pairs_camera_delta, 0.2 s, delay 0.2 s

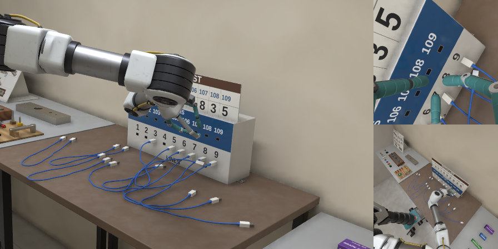R 31 22 1635, 50 49 71, -51 83 -21, 25, tips 0 -19 199, 16 9 199, -16 9 200. Base. Camera 646, 7 -96 -28

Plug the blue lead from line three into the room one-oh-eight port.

position x=-16 y=+28 z=+12 rotation rx=-2.7 ry=+16.1 rz=+6.7 grip=-12 thumb thumb_x=+0 thumb_y=+1 thumb_z=+1 index index_x=-1 index_y=+0 index_z=+0 middle middle_x=+1 middle_y=-1 middle_z=+1 | base forward=+0 left=+0 turn_left=+0.0
